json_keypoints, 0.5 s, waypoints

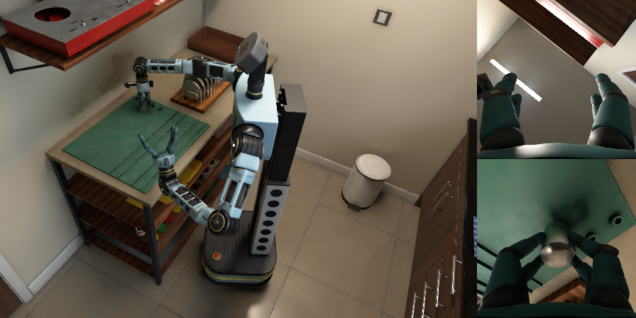R 587 -413 914, 0 0 -100, 33 -94 0, 29, tips 19 -21 131, 19 23 131, -19 23 131, -19 -22 131. L 412 133 1190, 23 -45 86, 90 43 -2, 112, tips 19 66 131, 19 -66 131, -19 -66 131, -19 66 131. Base. Camera 193 1150 2128, -7 -69 -72, -100 0 10
{"right": {"points": [586.6, -413.2, 1033.5, 579.2, -389.8, 913.6, 595.1, -435.6, 913.5], "thumb": [18.8, -21.4, 130.8], "index": [18.6, 23.3, 130.6], "middle": [-18.6, 23.0, 130.8], "ring": [-18.6, -21.6, 130.6]}, "left": {"points": [383.6, 186.9, 1086.1, 470.9, 161.9, 1188.5, 352.3, 104.8, 1191.1], "thumb": [18.6, 66.1, 131.1], "index": [18.6, -66.1, 131.0], "middle": [-18.6, -66.1, 131.0], "ring": [-18.6, 66.1, 131.0]}, "base": [0.0, 0.0, 0.000]}

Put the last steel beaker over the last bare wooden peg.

{"right": {"points": [586.7, -412.9, 1061.6, 581.7, -396.6, 941.7, 592.8, -428.3, 941.6], "thumb": [18.1, -11.7, 127.9], "index": [18.6, 8.4, 125.9], "middle": [-18.6, 6.9, 126.0], "ring": [-18.6, -7.0, 125.8]}, "left": {"points": [383.4, 186.7, 1086.2, 470.7, 161.8, 1188.6, 352.1, 104.7, 1191.2], "thumb": [18.6, 66.1, 131.0], "index": [18.6, -66.2, 131.0], "middle": [-18.6, -66.2, 131.0], "ring": [-18.6, 66.2, 131.0]}}
